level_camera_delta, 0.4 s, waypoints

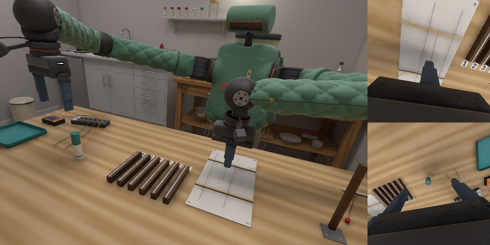R -340 180 512, 0 100 0, -86 0 51, 110. L 154 329 485, -1 100 -1, -94 0 35, 0. Camera 382, 3 39 92, 100 -7 0

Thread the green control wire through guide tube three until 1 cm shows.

R500501500 L445506579501501499500
